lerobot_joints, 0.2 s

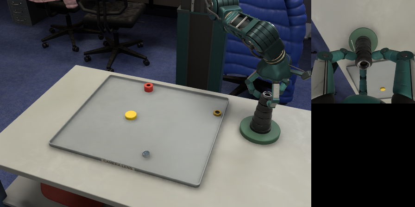R joints -34 43 57 40 -106 86, 464 338 132, 0 0 -100, 73 -68 0, 39, tips 0 -26 136, 26 15 136, -24 14 137. Torso joints 822. Base. Camera 1368 308 755, -75 -28 -60, -34 94 -1
{"j1.pos": -33.7, "j2.pos": 43.1, "j3.pos": 57.1, "j4.pos": 40.4, "j5.pos": -106.3, "j6.pos": 86.2, "grip.pos": 27, "thumb_x.pos": 0.0, "thumb_y.pos": -25.8, "thumb_z.pos": 136.0, "index_x.pos": 26.1, "index_y.pos": 15.1, "index_z.pos": 135.8, "middle_x.pos": -24.4, "middle_y.pos": 14.1, "middle_z.pos": 136.9, "t1.pos": 821.8, "forward.pos": 0.0, "left.pos": 0.0, "turn_left.pos": 0.0}

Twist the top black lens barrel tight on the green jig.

{"j1.pos": -33.4, "j2.pos": 41.6, "j3.pos": 60.1, "j4.pos": 41.0, "j5.pos": -104.1, "j6.pos": 91.4, "grip.pos": 25, "thumb_x.pos": 0.0, "thumb_y.pos": -25.4, "thumb_z.pos": 135.0, "index_x.pos": 22.6, "index_y.pos": 13.1, "index_z.pos": 134.3, "middle_x.pos": -21.5, "middle_y.pos": 12.1, "middle_z.pos": 134.3, "t1.pos": 821.7, "forward.pos": 0.0, "left.pos": 0.0, "turn_left.pos": 0.0}
